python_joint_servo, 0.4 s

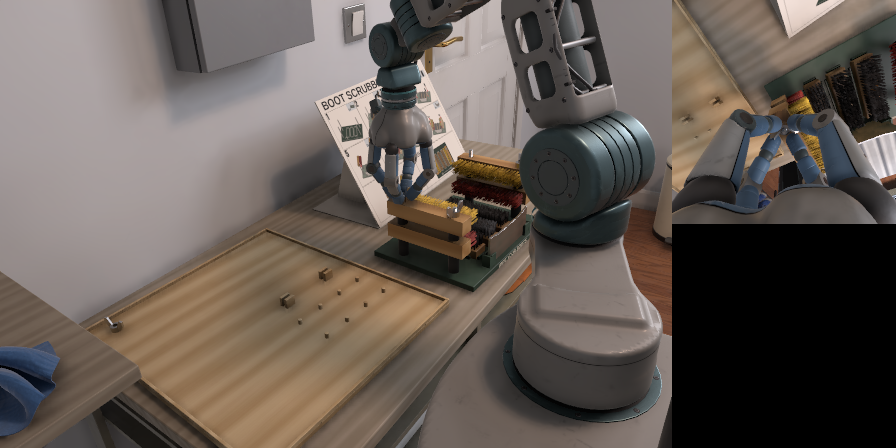R joints 68 -48 17 109 0 54 146, 462 -277 150, -1 1 -100, -97 -25 1, 16, tips 0 -17 157, 20 0 158, 0 17 158, -20 0 158. Torso joints 579. Base. Camera -45 499 584, 58 -67 -47, -78 -62 -8
arm.servo_j([1.193, -0.843, 0.297, 1.903, -0.006, 0.950, 2.544])
arm.gripper.move(0.016)
arm.move_thumb(0.000, -0.017, 0.157)
arm.move_index(0.020, 0.000, 0.158)
arm.move_middle(0.000, 0.017, 0.158)
arm.move_ring(-0.020, 0.000, 0.158)
torso.move(0.579)
base.move(0.000, 0.000, 0.000)

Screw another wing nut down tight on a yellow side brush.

arm.servo_j([1.196, -0.846, 0.295, 1.908, -0.005, 0.947, 2.531])
arm.gripper.move(0.025)
arm.move_thumb(0.000, -0.022, 0.157)
arm.move_index(0.018, 0.000, 0.155)
arm.move_middle(0.000, 0.022, 0.158)
arm.move_ring(-0.017, 0.000, 0.155)
base.move(0.000, 0.000, -0.001)
